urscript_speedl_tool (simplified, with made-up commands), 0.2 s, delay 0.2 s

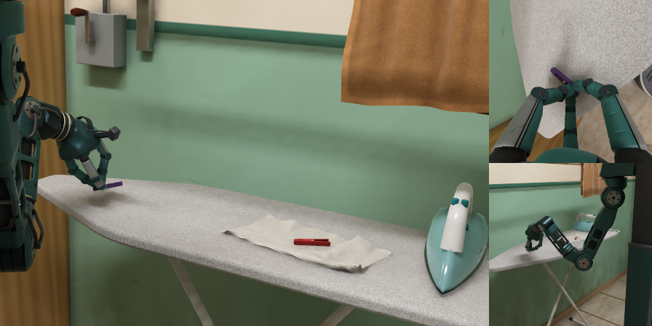R -299 386 1209, 32 87 38, -57 50 -65, 3, tips 0 -1 149, 12 7 152, -13 7 152. Camera 1321, 2 26 97, 100 -6 0

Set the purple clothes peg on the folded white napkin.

speedl(in_tool([0.000, 0.000, 0.000, 0.00, 0.00, 0.00]), a=5)
rq_move(255)
set_thumb([0.000, 0.000, 0.000])
set_index([0.000, 0.000, 0.000])
set_middle([0.000, 0.000, 0.000])
